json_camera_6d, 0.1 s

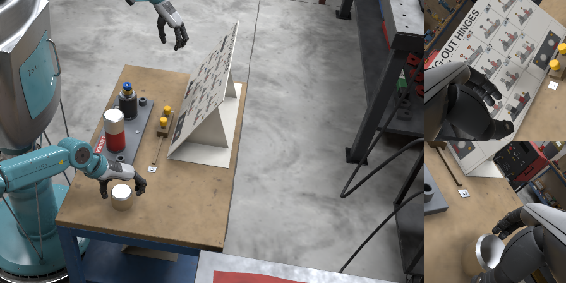R -248 138 1359, -8 70 71, 96 -14 25, 73, tips 15 2 124, 21 90 125, 4 91 125. L -137 -323 1623, -8 70 71, -84 -43 34, 38, tips 15 -21 125, 21 -73 126, 4 -73 125. Base. Camera 1123, 8 -70 -71
{"right": {"position": [-0.248, 0.138, 1.359], "rotation": [-0.276, -0.697, 0.662, 0.958, -0.144, 0.247], "gripper": 0.073, "thumb": [0.015, 0.002, 0.124], "index": [0.021, 0.090, 0.125], "middle": [0.004, 0.091, 0.125]}, "left": {"position": [-0.137, -0.323, 1.623], "rotation": [-0.543, 0.567, -0.619, -0.836, -0.435, 0.335], "gripper": 0.038, "thumb": [0.015, -0.021, 0.125], "index": [0.021, -0.073, 0.126], "middle": [0.004, -0.073, 0.125]}, "base": [0.000, 0.000, 0.000]}

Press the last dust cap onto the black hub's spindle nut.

{"right": {"position": [-0.249, 0.142, 1.363], "rotation": [-0.276, -0.697, 0.662, 0.958, -0.145, 0.247], "gripper": 0.074, "thumb": [0.015, 0.002, 0.124], "index": [0.021, 0.090, 0.125], "middle": [0.005, 0.091, 0.125]}, "left": {"position": [-0.137, -0.323, 1.623], "rotation": [-0.543, 0.567, -0.619, -0.836, -0.435, 0.335], "gripper": 0.038, "thumb": [0.015, -0.021, 0.125], "index": [0.021, -0.073, 0.126], "middle": [0.004, -0.073, 0.125]}, "base": [0.000, 0.000, 0.000]}
